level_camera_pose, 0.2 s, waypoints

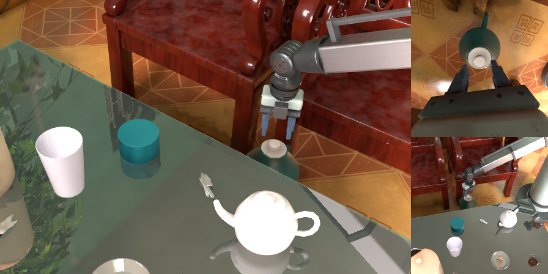R 205 879 956, 0 100 0, 98 0 -18, 51. Camera 1225, 2 69 73, 100 -3 0
R551720489500600500598500482051

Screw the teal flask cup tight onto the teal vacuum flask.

R551706489500600500598500482087
